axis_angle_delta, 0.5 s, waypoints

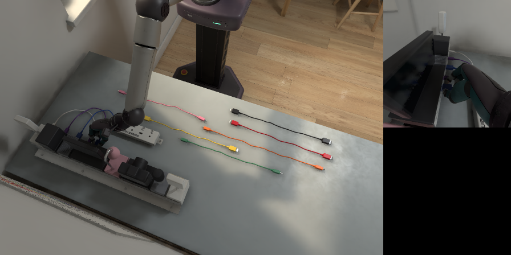R 754 -184 834, 52 -15 -84, -16 -98 8, 2, tips 10 37 123, 15 63 126, 7 45 63, -10 43 56, -22 42 51. Base. Camera 969 316 1797, -39 -17 -90, -37 93 -1

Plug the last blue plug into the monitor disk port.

position: 0.0 -0.2 0.1; rotation: 0.40 0.07 0.91 5.1; gripper: 1.4; thumb: 0.6 -1.2 0.2; index: 0.0 0.3 -0.1; middle: 0.0 -0.1 0.8; ring: 0.0 -0.3 0.9; little: 0.1 -0.3 0.9
base: 0.0 0.0 0.0
